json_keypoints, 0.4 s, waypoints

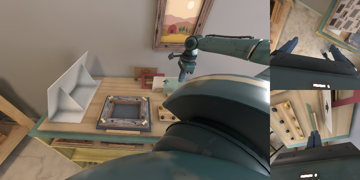R 244 -596 163, 0 0 -100, 67 -75 0, 2. L 596 253 415, 29 -19 -94, -56 -83 -1, 110. Base. Head -45 42. Camera 88 -59 523, 52 -53 -67, -71 -71 0
{"right": {"points": [244.1, -595.9, 283.3, 236.3, -588.2, 163.3, 250.9, -604.5, 163.3]}, "left": {"points": [561.7, 275.2, 527.7, 559.9, 199.0, 414.6, 632.3, 307.0, 415.4]}, "base": [0.0, 0.0, 0.000], "head": [-0.786, 0.734]}

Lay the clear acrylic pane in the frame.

{"right": {"points": [287.3, -528.4, 308.6, 273.5, -515.7, 189.6, 287.5, -529.9, 188.2]}, "left": {"points": [561.7, 275.5, 527.6, 560.0, 199.2, 414.5, 632.3, 307.2, 415.2]}, "base": [0.1, 0.2, 0.000], "head": [-0.784, 0.734]}
